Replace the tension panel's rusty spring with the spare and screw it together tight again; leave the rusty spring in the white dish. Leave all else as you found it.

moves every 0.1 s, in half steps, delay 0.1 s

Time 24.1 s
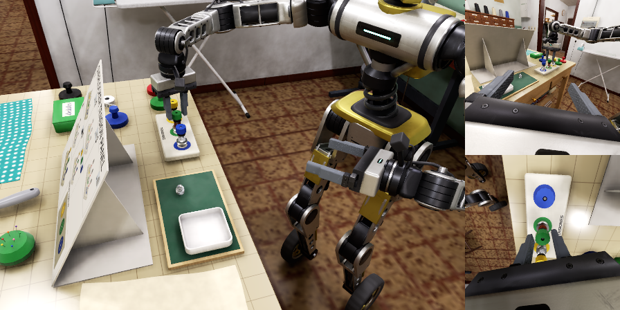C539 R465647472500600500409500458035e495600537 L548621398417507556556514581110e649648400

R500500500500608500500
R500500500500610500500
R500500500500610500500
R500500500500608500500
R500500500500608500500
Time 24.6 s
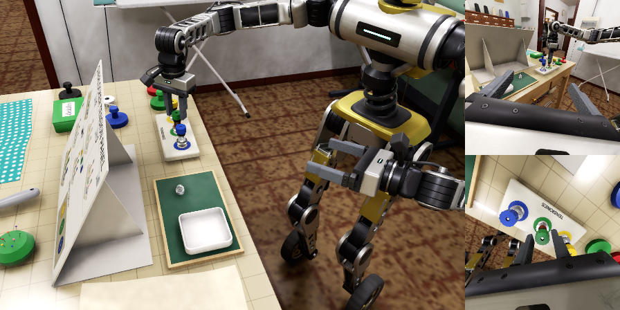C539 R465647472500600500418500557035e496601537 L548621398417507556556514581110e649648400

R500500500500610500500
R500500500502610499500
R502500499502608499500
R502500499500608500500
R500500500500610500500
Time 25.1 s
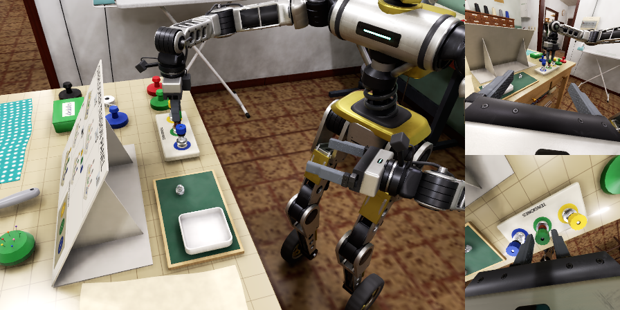C539 R465647472500600500508500600035e496603536 L548621398417507556556514581110e649648400

R498500501500610500500
R500500500502608499500
R502500499502608499500
R500500500500610500500
R500500500500600500484
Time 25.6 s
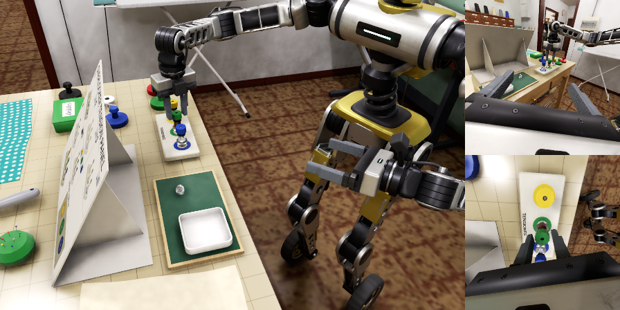C539 R465647472500600500590500543035e496605536 L548621398417507556556514581110e649648400

R500500500500554500500
R500502500500498500500
R500502500500444500500
R501500502500408500492
R501500502500394500500
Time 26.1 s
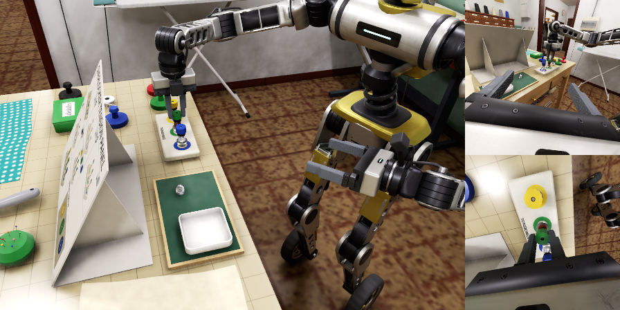C539 R465647472500600500593500538025e497606536 L548621398417507556556514581110e649648400

R500500500500392500500
R500500500500390500500
R500500500500390500500
R500500500500392500500
R500500500498392501500
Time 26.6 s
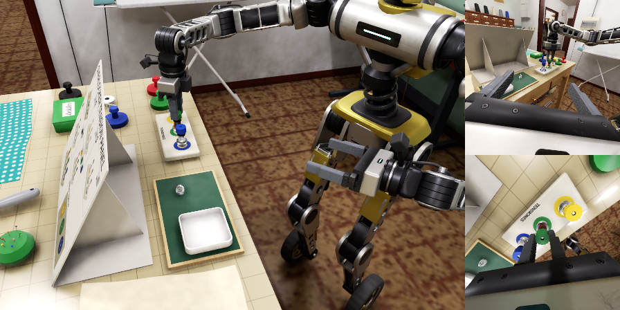C539 R465647472500600500514500599025e496604536 L548621398417507556556514581110e649648400

R500500500498390501500
R500502500500390500500
R500500500500392500500
R500500500500392500500
R500500500500390500500
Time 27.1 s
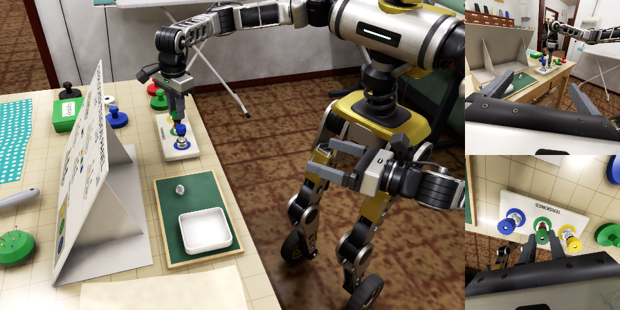C539 R465647473500600500422500562025e496602537 L548621398417507556556514581110e649648400

R500500500499390498500
R500500500499390498500
R500502500500390500500
R502502499500392500500
R502500499499392498500
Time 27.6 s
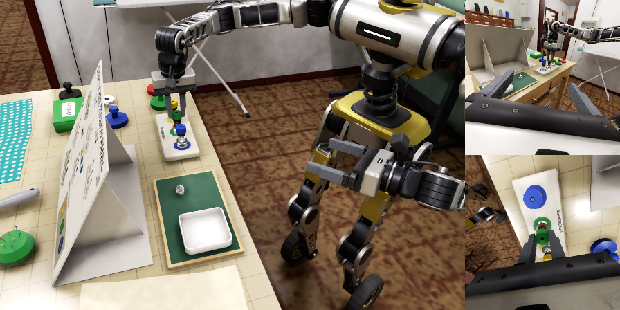C539 R465647473500600500407500463025e496600537 L548621398417507556556514581110e649648400

R502500499499390498500
R502500499499390498500
R502500499500390500500
R502502499500390500500
R502500499499392498500
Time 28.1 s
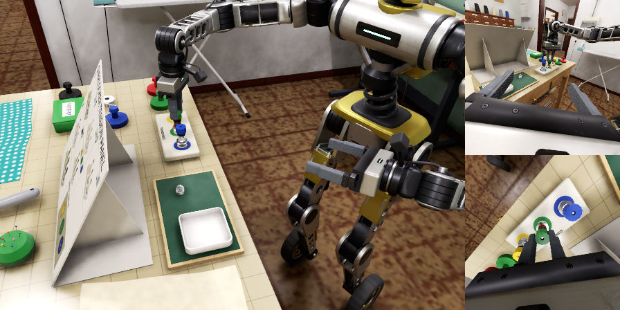C539 R465647472499600500475500403025e495599537 L548621398417507556556514581110e649648400

R503500500499392498500
R503500500499390498500
R503500500499398498500
R501500502500438500500
R501502502500478500500
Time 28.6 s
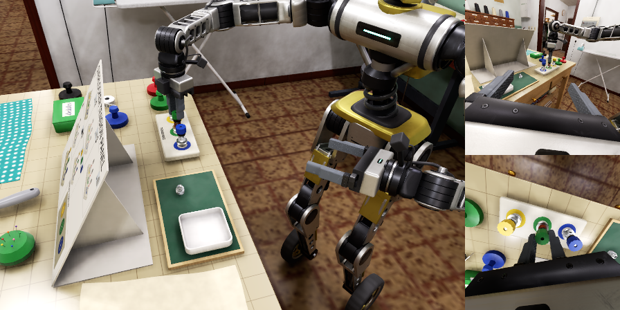C539 R465647472499600500573500432025e495598538 L548621398417507556556514581110e649648400

hold
hold
R501502502500510500510
R501502502502526499500
R500500500500560500500
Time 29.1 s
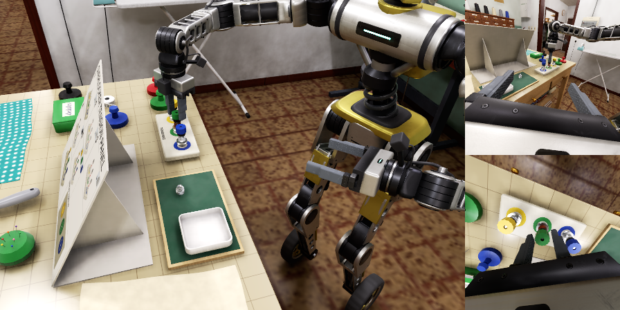C539 R465647473500600500573500431035e495598538 L548621398417507556556514581110e649648400

R499498498500592500500
R500498500500606500500
R500500500500608500500e499498498
R500502500500610500500
R500500500500610500500
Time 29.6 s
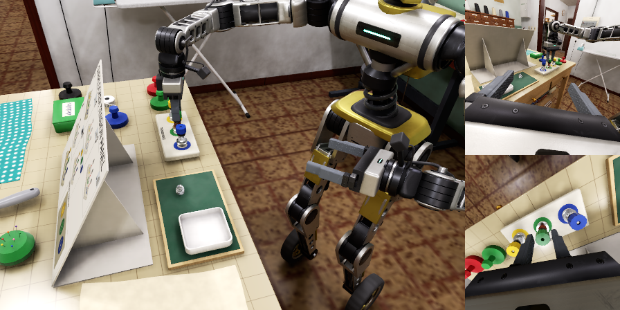C539 R465647473500600500492500400035e495598537 L548621398417507556556514581110e649648400

R500500500500608500500
R500500500500608500500
R500500500500610500500
R500500500500610500500
R500500500500608500500
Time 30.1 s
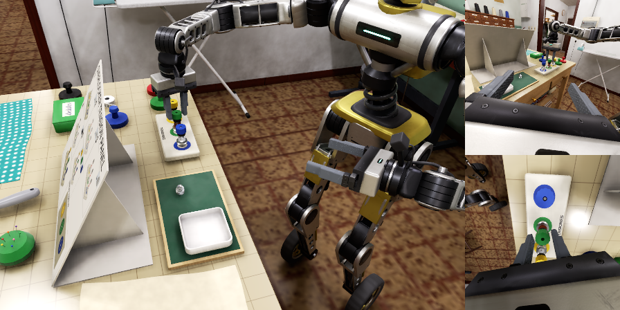C539 R465647472500600500409500458035e495600537 L548621398417507556556514581110e649648399

R500500500500608500500
R500500500500610500500
R500500500500610500500
R500500500500608500500
R500500500502608499500
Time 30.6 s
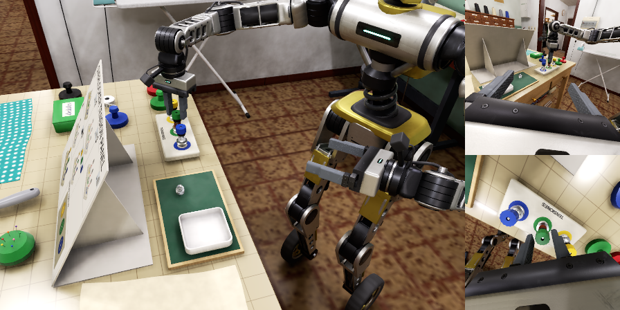C539 R465647472500600500418500557035e496601537 L548621398417507556556514581110e649648399

R500500500502610499500
R500500500500610500500
R500500500501608502500
R500500500500608500500
R502500499500610500500
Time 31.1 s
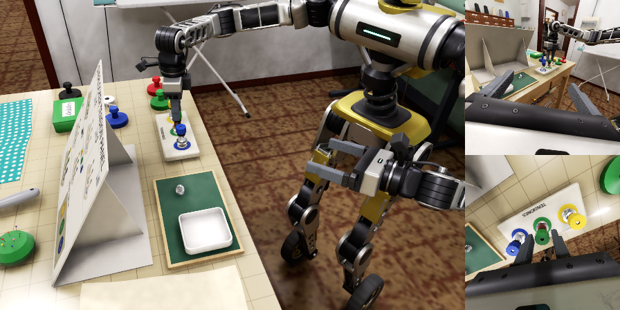C539 R465647473500600500508500600035e496603537 L548621398417507556556514581110e649648399

R500500500502610499500
R500500500502608499500
R500500500500608500500
R500500500500610500500
R500500500500600500484
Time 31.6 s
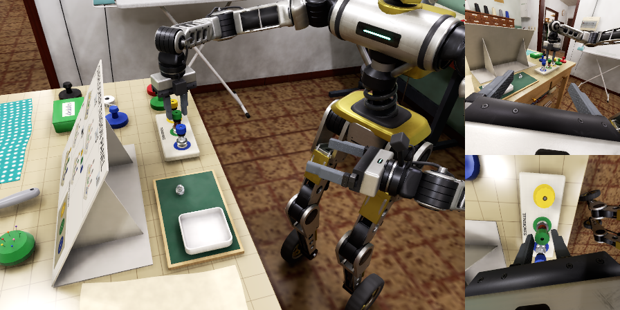C539 R465647472500600500590500543035e496605536 L548621398417507556556514581110e649648399

R500500500500554500500
R500500500500498500500
R500500500500446500500
R500500500500408500500
R500500500500392500500
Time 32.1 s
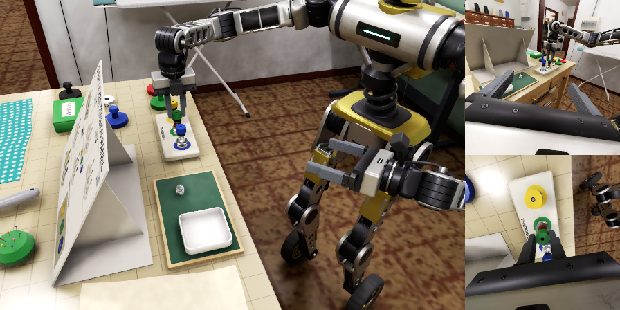C539 R465647472500600500593500538026e497606536 L548621398417507556556514581110e649648399

R500500500500392500500
R500500500500392500500
R500500500500390500500
R500500500500390500500
R500500500500392500500
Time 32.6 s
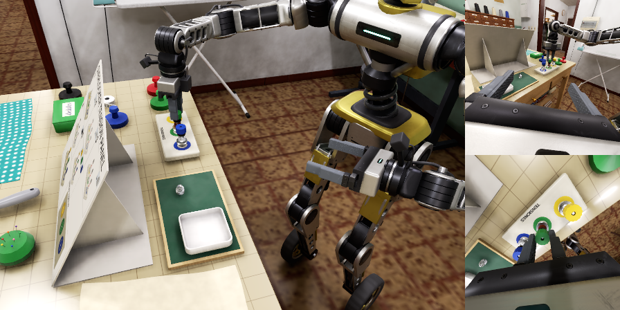C539 R465647472500600500514500599026e496604536 L548621398417507556556514581110e649648399

R500500500498392501500
R500500500498390501500
R500500500500390500500
R500500500500390500500
R500500500500392500500
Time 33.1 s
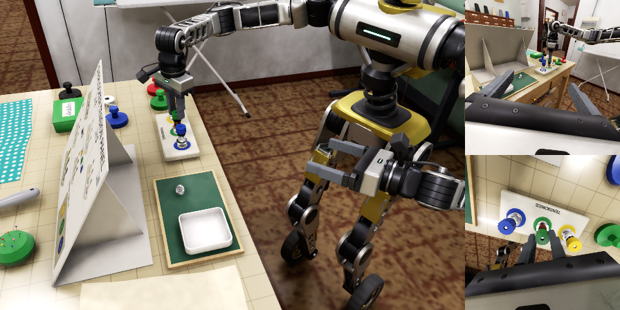C539 R465647472500600500422500562026e496602537 L548621398417507556556514581110e649648399

R500500500500392500500
R500500500500390500500
R500500500500390500500
R500500500499392498500
R500500500500392500500
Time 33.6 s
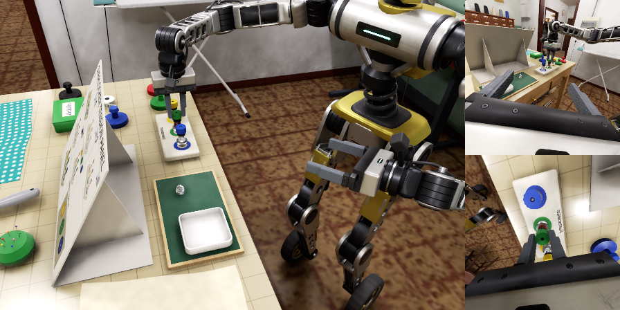C539 R465647472500600500407500463026e495600537 L548621398417507556556514581110e649648399

R500500500500390500500
R500500500500390500500
R500500500500390500500
R500500500500390500500
R500500500500392500500
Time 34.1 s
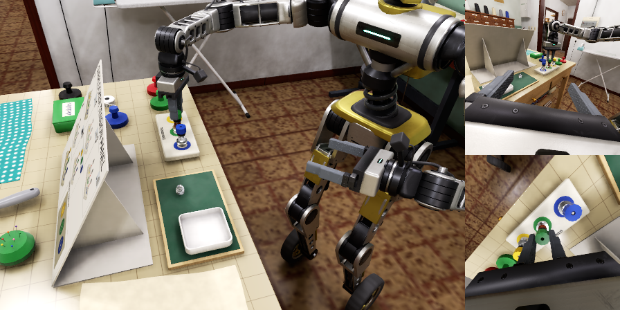C539 R465647472500600500485500401026e495599537 L548621398417507556556514581110e649648399

R500500500500392500500
R500500500499390498500
R500500500500398500500
R500500500500438500500
R500500500500478500500
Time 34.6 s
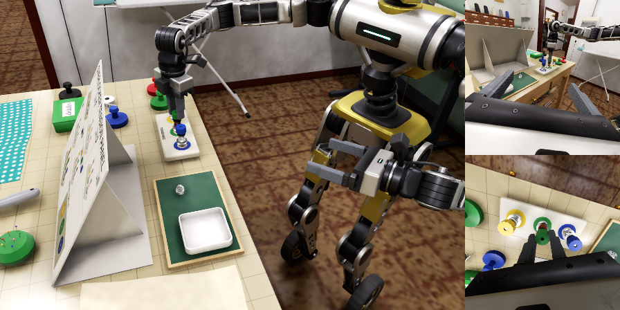C539 R465647472500600500573500432026e495598537 L548621398417507556556514581110e649648399

hold
hold
R500500500500510500510
R500500500500524500509
R500500500500556500500
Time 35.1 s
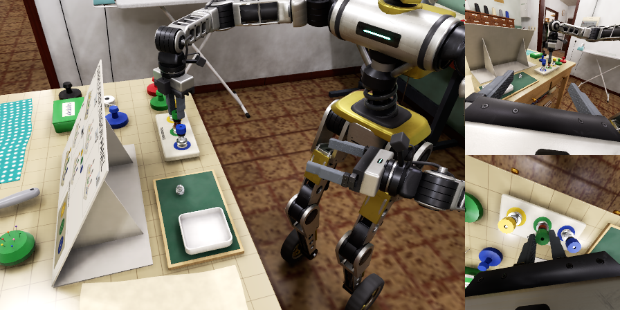C539 R465647472500600500572500431026e495598537 L548621398417507556556514581110e649648399

R500500500500586500500e501494504
R500500500500598500500
R500500500500602500500
R500502500500602500500
R500500500500602500500
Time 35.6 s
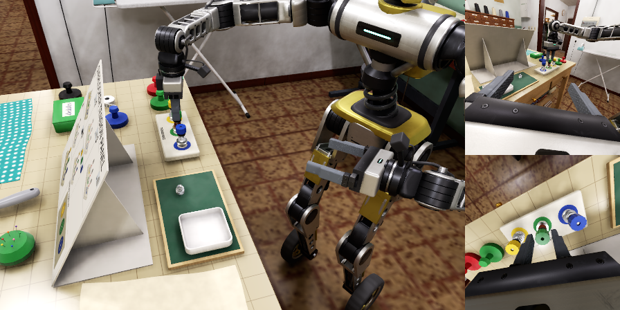C539 R465647472500600500497500400035e495597538 L548621398417507556556514581110e649648400

R500500500500602500500
R502500499500600500500
R502500499500600500500
R500500500500602500500
R500500500500602500500
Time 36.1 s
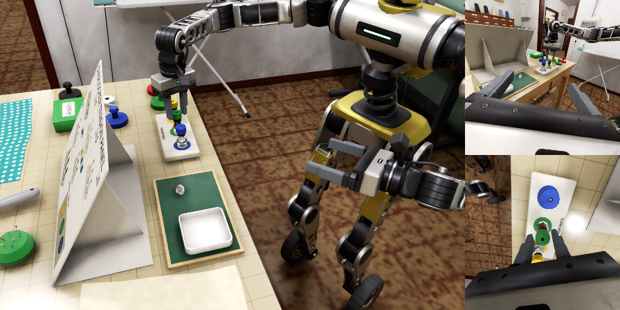C539 R465647472500600500416500446035e495599537 L548621398417507556556514581110e649648400

R500500500500602500500
R500500500500602500500
R500500500500602500500
R500500500500602500500
R500500500500602500500
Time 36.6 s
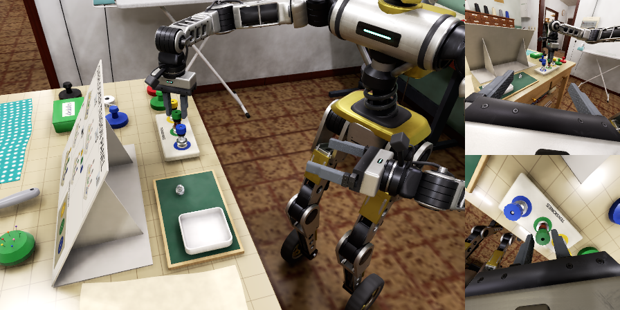C539 R465647472500600500405500530035e496600537 L548621398417507556556514581110e649648400

R500500500500600500500
R500500500500600500500
R500500500502602499500
R500500500502602499500
R500500500500602500500
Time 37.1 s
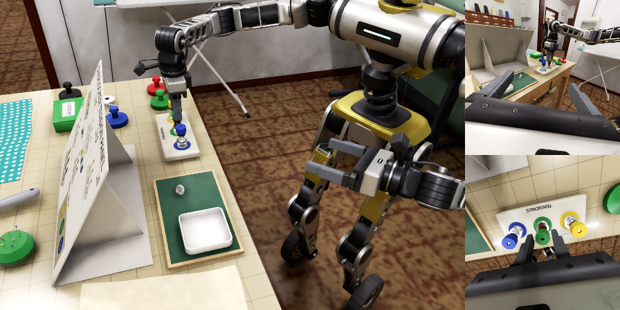C539 R465647472500600500481500598035e496602537 L548621398417507556556514581110e649648400

R500500500500594500484
hold
R500502500500498500500
R500500500500456500500
R500500500500428500500
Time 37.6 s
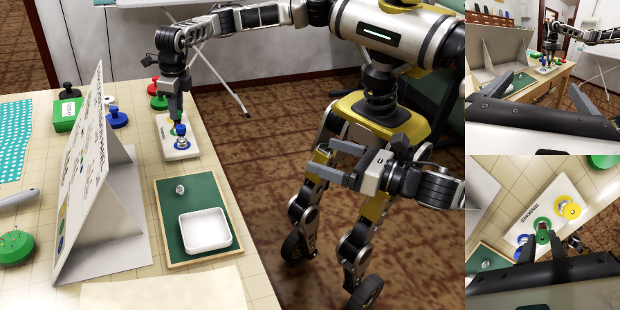C539 R465646472500600500524500597027e496603536 L548621398417507556556514581110e649648400

R500500500500416500490
R500500500500416500500
R500500500500416500500
R500500500500422500500
R500500500500452500500
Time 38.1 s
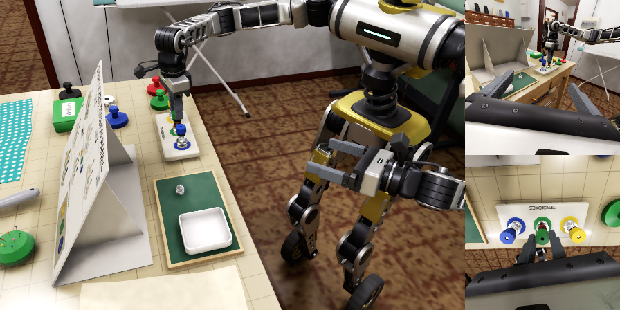C539 R465646472500600500448500585026e496602537 L548621398417507556556514581110e649648400

hold
hold
hold
R500498500
R500494500
R500490500
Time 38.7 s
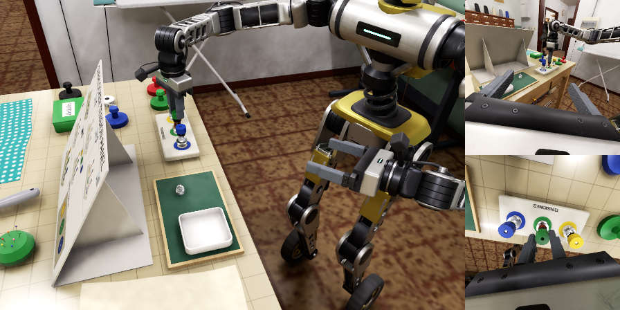C539 R465646472500600500437500578026e496601537 L548621398417507556556514581110e649648400

R500490500
R500490500
R500490500
R500488500
R500488500
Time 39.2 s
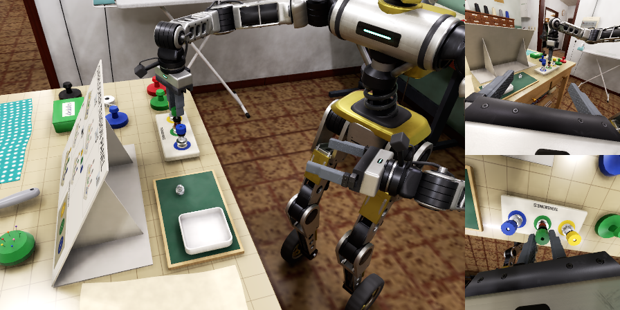C539 R465643472500600500437500578026e496601536 L548621398417507556556514581110e649648400

R500492500
hold
hold
hold
R508492474500496500500
R518486447500494500500
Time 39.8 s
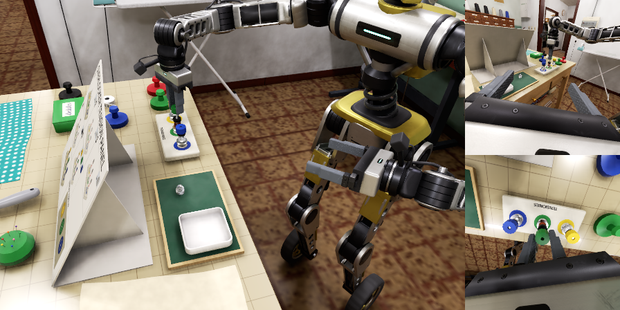C539 R465642472500600500437500578026e495600536 L548621398417507556556514581110e649648400

R526490424500492500500
R531496410500488500500
R534500404498488501500
R534506401498490501500
R533524406498490501500
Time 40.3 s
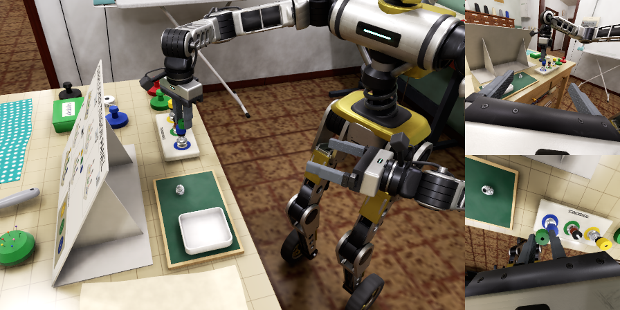C539 R473640449500600500430500571026e494600518 L548621398417507556556514581110e649648400

R531540410500490500500
R528556420500492500500
R525564430498494501500
R518564447498496501500
R513556463
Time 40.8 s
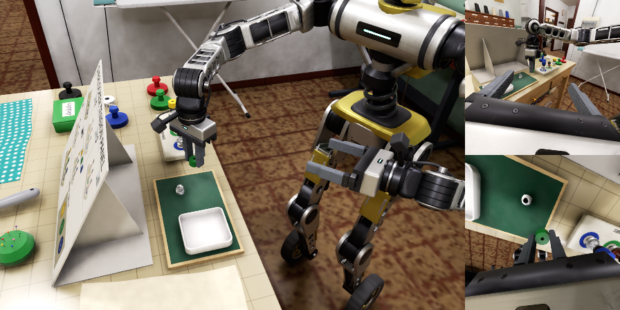C539 R481654426500600500424500565026e500603496 L548621398417507556556514581110e649648400

R506540481
R501524494498498501515
R498512501
R500504503500500500500
hold
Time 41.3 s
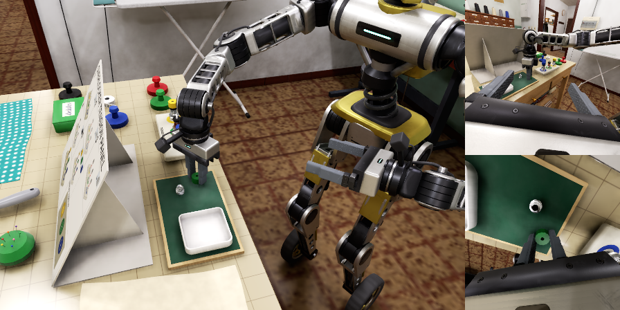C539 R482662423500600500424500565026e504607492 L548621398417507556556514581110e649648400

hold
R500500500
hold
hold
R500478500
R498454504498502501494
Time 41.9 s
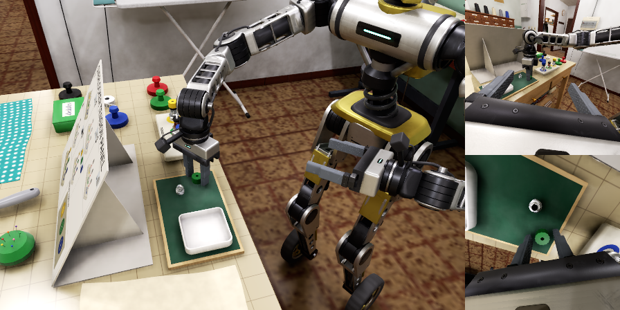C539 R482661423500600500424500565041e504607492 L548621398417507556556514581110e649648400

R491444521495506506500
R483446542489510513500
R476448559486516518500
R474450566483518520500
R473460569484518522500
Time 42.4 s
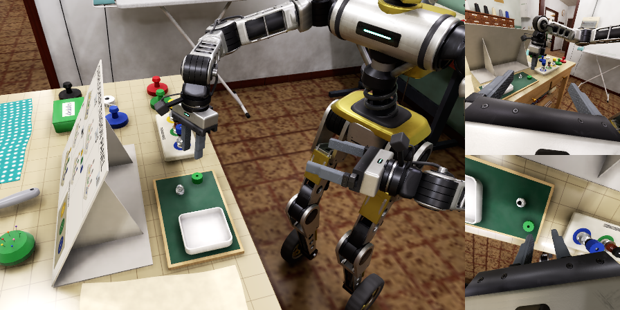C539 R478646433488599491431498572035e497603505 L548621398418507556556514581110e649648400

R472470570484518522500
R471484573483518520500
R471492576483516520500
R470494574484516522500
R471496573484518522500
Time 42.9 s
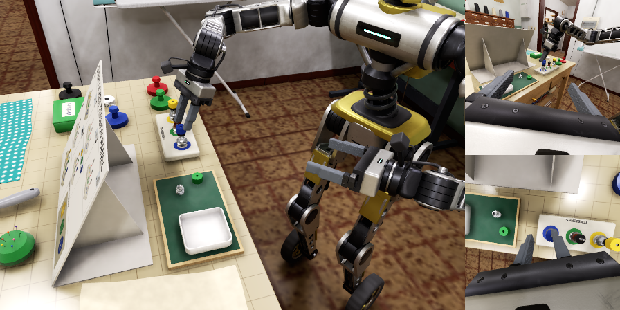C539 R470640453465591479444498583035e495603533 L548621398418507556557514581110e649648400

R475498570486516518500
R476498565488512514500
R481502549493508510500
R489506533496506505500
R493508518
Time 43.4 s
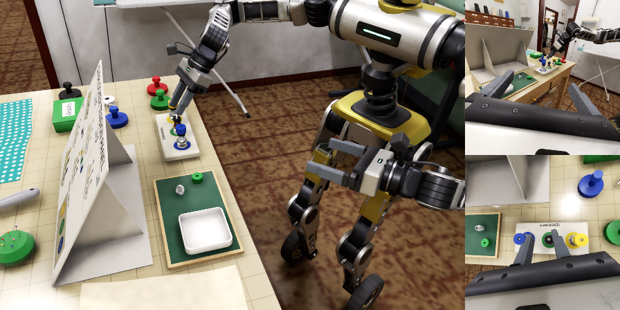C539 R464640470449582475455500589035e501600554 L548621398417507556556514581110e649648400

R496506508498500501500
hold
R500504500
R500502500
hold
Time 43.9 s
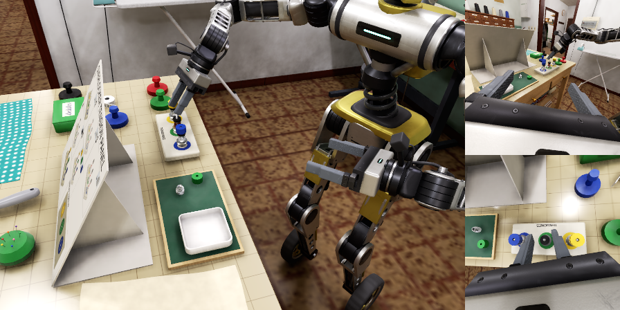C539 R463641472449582474455500589035e502600557 L548621398417507556556514581110e649648400

hold
R500520500
R500538500
R500538500
R500526500
R502512499
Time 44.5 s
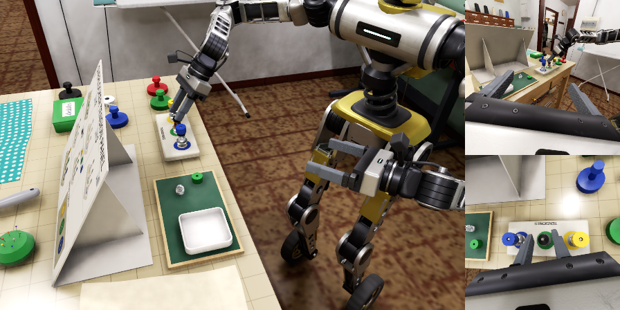C539 R463647472449582474455500589035e503601557 L548621398417507556556514581110e649648400

hold
hold
R500500500500500500480
hold
hold
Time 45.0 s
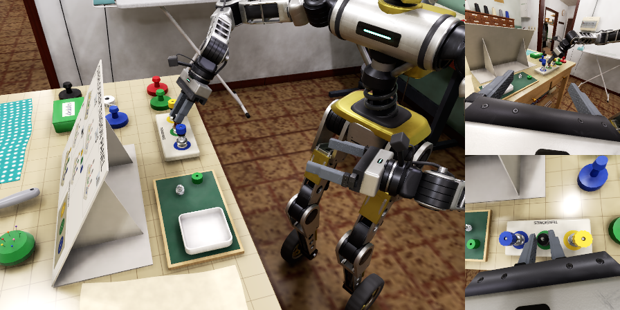C539 R463649472449582474455500589022e503602557 L548621398417507556556514581110e649648400

hold
hold
R500500500500500500492
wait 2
R500484500
R500470500
R500466500
R500470500
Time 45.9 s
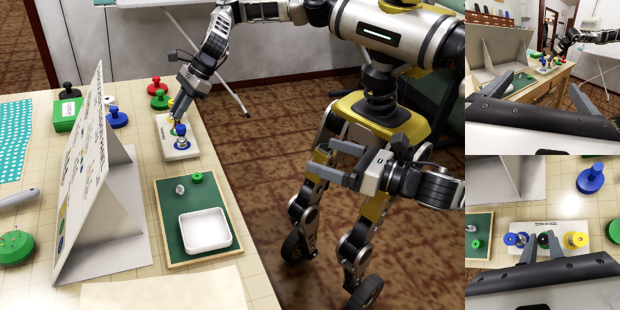C539 R463645472449582474455500589022e503601557 L548621398417507556556514581110e649648400

R500482500
R500494500
hold
hold
R508492474500494500500
R517486445500486500500
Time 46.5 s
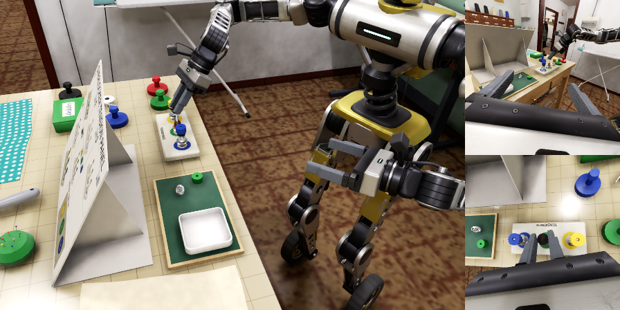C539 R463641472449582474455500589022e502600557 L548621398417507556556514581110e649648400

R525490420501480502500e478512439
R532496405500476500500
R535498398500476500500
R536504400500476500500
R534514401498478501500
